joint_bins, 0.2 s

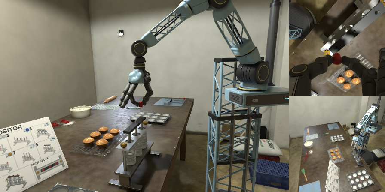R joints 73 33 -13 95 9 53 -18, 148 -693 336, 0 -1 -100, 32 -95 1, 17, tips 0 -21 174, 30 108 170, 0 19 177, -30 99 175. Torso joints 720. Base. Camera 1121 -770 566, -98 10 -20, 11 99 -3

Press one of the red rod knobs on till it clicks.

128 130 128 131 129 123 127 3 128 128 128 128 128 128 128 128 128 128 128 128 128 128 128 128
